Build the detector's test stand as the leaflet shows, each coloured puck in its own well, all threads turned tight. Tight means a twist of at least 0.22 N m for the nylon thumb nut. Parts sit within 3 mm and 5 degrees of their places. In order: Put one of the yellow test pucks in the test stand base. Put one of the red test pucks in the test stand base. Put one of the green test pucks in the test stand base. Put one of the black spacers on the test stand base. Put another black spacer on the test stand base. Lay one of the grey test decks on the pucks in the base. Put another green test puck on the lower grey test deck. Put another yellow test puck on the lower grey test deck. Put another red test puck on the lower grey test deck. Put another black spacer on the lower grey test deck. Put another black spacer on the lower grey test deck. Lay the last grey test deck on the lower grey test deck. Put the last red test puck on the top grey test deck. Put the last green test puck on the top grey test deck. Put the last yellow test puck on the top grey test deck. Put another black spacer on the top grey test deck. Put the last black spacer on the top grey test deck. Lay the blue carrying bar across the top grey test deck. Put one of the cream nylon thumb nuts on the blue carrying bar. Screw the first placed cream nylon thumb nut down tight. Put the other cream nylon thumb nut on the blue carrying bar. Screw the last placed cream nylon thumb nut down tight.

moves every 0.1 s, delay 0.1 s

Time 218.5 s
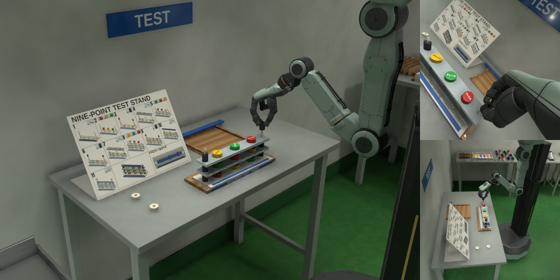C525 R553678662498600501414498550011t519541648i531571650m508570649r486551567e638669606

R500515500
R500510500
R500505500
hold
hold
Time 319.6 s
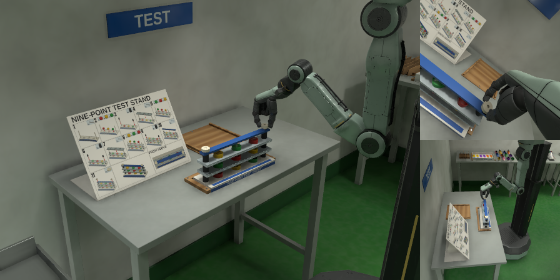C525 R555678660499600500431500572006t509539649i531574650m508554584r487551575e640669605

Rt512509497i493492497
Rt511510497i495491497
Rt509511497i497490497
Rt503498500i498503500
Rt502495500i499506500
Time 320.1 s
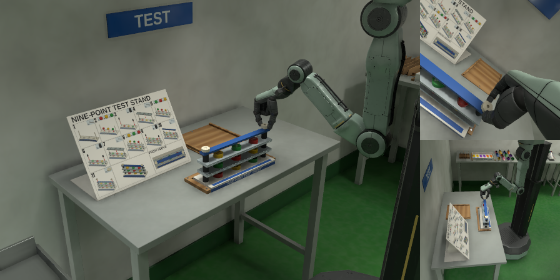C525 R555678660499600500431500572011t518535649i521577650m508554584r487551575e640669605

Rt500495500i501505500
R500500500t493498500i507502500
Rt486503500i514497500
Rt483508500i516493500
Rt488510500i511491500
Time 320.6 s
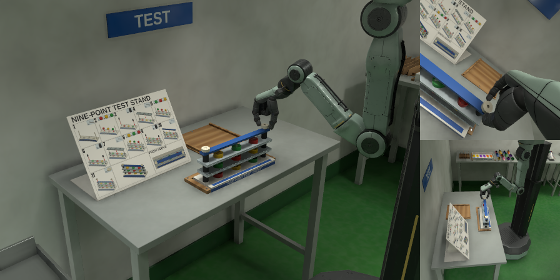C525 R555678660499600500431500572017t512531649i528581650m508554584r487551575e640669605

Rt497510499i503491499
Rt505511499i496489498
Rt509511498i493488497
Rt510506500i495492498
Ri495493498
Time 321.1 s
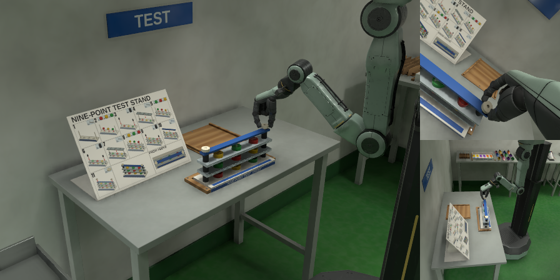C525 R555678660499600500431500572000t504543649i537570650m508554584r487551575e640669605

Rt510505499i495494497
Rt511505498i493494497
Rt513506498i493494497
Rt513507498i492493497
Rt513509498i493492497
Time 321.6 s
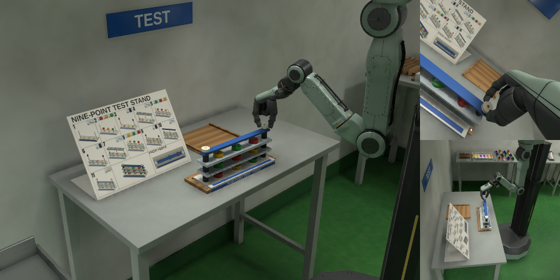C525 R555678660499600500431500572006t508539649i531574650m508554584r487551575e640669605

Rt512510497i494491497
Rt510511497i496490497
Rt505499499i497501500
Rt503497500i499504500
Rt501496500i500505500
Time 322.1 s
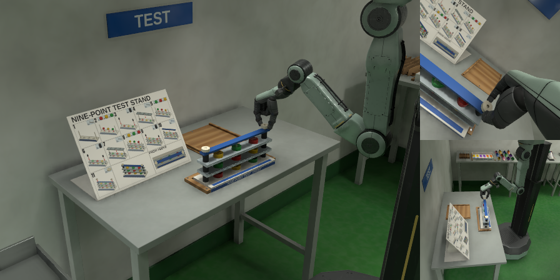C525 R555678661499600500431500572014t519533649i520579650m508554584r487551575e640669605

Rt496498500i505503500
Rt488501500i511499500
Rt484506500i516494500
Rt485509500i514491500
Rt493509499i507491499
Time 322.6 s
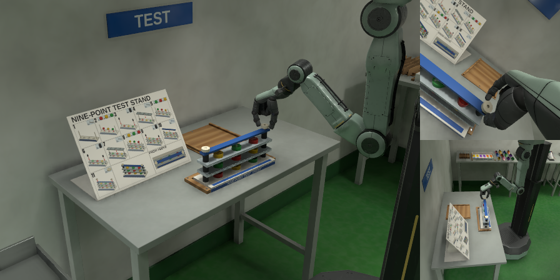C525 R555678660499600500431500572015t508533649i532580650m508554584r487551575e640669605

Rt503511499i499490498
Rt509512499i494489498
Rt511507500i494491498
Ri494492498
Rt510506499i494493497
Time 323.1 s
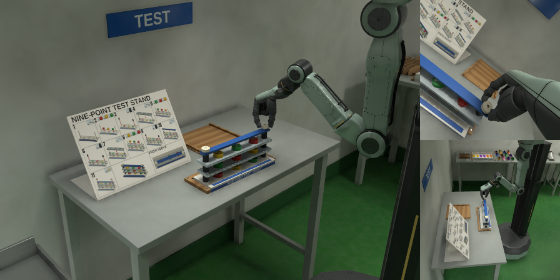C525 R555677660499600500431500572001t504542649i537571650m508554584r487551575e640669605

Rt511506499i493493497
Rt512507498i493493496
Rt513507498i493492497
Rt513508497i493491497
Rt512510497i493491497
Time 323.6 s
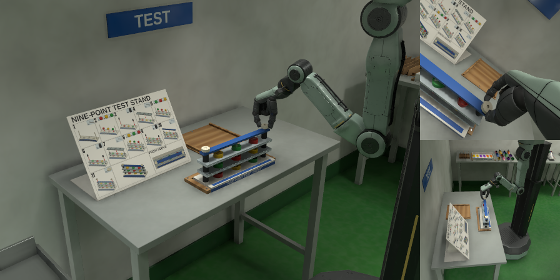C525 R555678660499600500431500572008t510538649i530576650m508554584r487551575e640669605

Rt510511497i495490497
Rt504499500i496501500
Rt502497500i498503500
Rt501495499i499505499
Rt498496499i502504499
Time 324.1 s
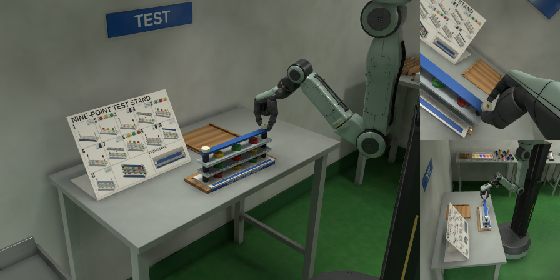C525 R555678660499600500431500572014t519534649i521579651m508554584r487551575e640669605

Rt491499500i508501500
Rt485504500i515496500
Rt484509500i516492500
Rt490510500i510491500
Rt499510500i502491500
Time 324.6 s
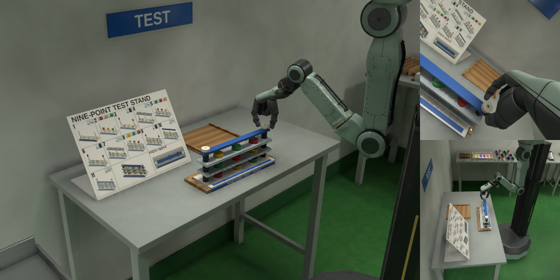C525 R555678660499600500431500572013t505534649i536578650m508554584r487551575e640669605

Rt506511499i495489498
Rt509511499i493488497
Rt510506500i495493498
R500500500i495493498
Rt511505499i495494497
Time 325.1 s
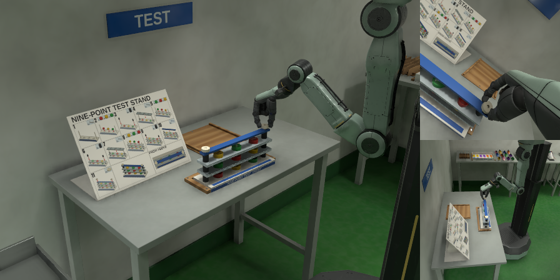C525 R555678660499600500431500572000t505543649i536571650m508554584r487551575e640669605

Rt511505498i493494497
Rt512506498i492494497
Rt513507498i493493497
Rt512509497i493492497
Rt512510497i495491497
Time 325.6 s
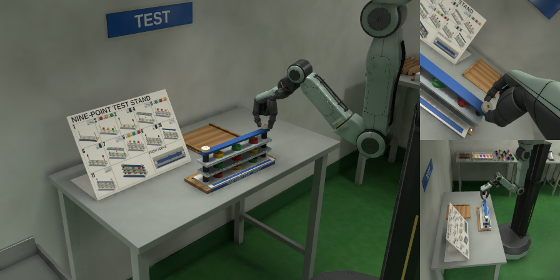C525 R555678660499600500431500572009t513537649i527576650m508554584r487551575e640669605

Ri496490497
Rt504498500i497502500
Rt502496500i499505500
Rt500496500
R500500500t494498500i506503500
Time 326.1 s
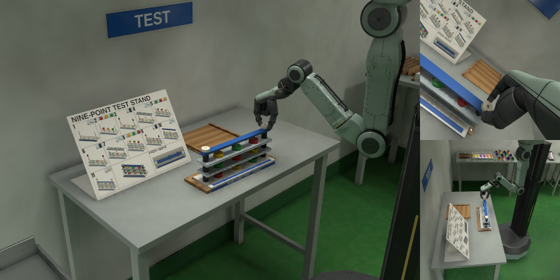C525 R555678660499600500431500572015t520533649i521580650m508554584r487551575e640669605

Rt487502500i512498500
Rt483507500i516494500
Rt486509499i513492499
Rt495509499i505491499
Rt504511499i497490498
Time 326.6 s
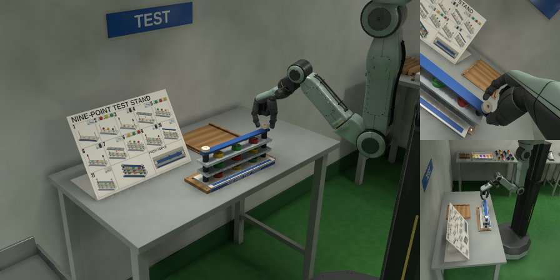C525 R555678660499600500431500572009t502537649i538576650m508554584r487551575e640669605

Rt509512499i493488498
Rt510507500i495492498
Rt510506500i496493498
Rt510505499i495493497
Rt511505499i494494497
